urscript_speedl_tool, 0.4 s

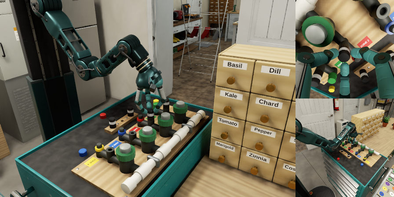R -7 414 793, 0 100 0, -93 0 38, 27, tips 0 -22 152, 20 11 152, -18 10 151. Base. Camera 504, -2 42 91, 100 4 0

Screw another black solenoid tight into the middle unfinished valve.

speedl(in_tool([-0.063, 0.102, -0.067, 0.01, 0.01, -0.65]), a=5)
rq_move(185)
set_thumb([0.000, -0.009, 0.000])
set_index([0.004, 0.001, 0.000])
set_middle([-0.009, 0.006, 0.000])
set_base([0.000, 0.000, 0.000])
